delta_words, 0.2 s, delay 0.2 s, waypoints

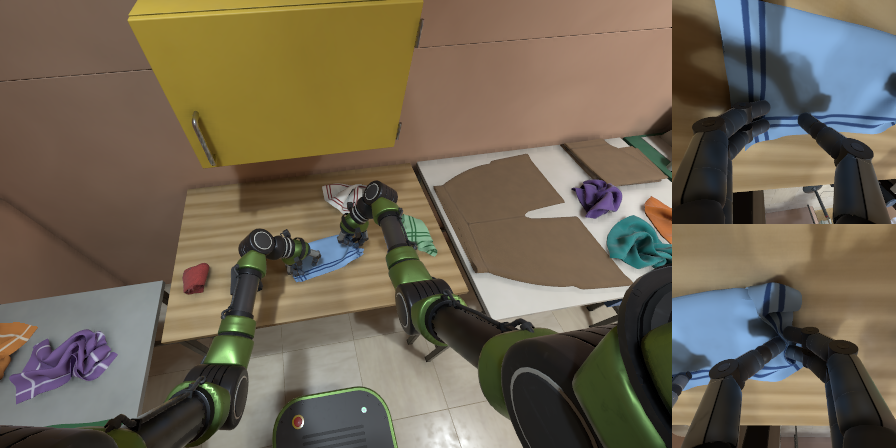R 56 847 521, -1 100 -1, 97 1 24, 0, tips 0 -7 142, 12 8 144, -12 8 144. L -95 852 435, 22 97 8, 91 -23 35, 30, tips 0 24 146, 12 -23 146, -12 -23 146. Base. Head -9 54. Camera 1654, 0 82 58, 100 0 0

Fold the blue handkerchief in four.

R left 15 up 28 near 7 tipaway 1 cw 1 tipleft 4t500503499i500499500m500499500 L right 1 down 4 near 1 tipaway 0 open 4t500498500i500498501m500495502 E500500
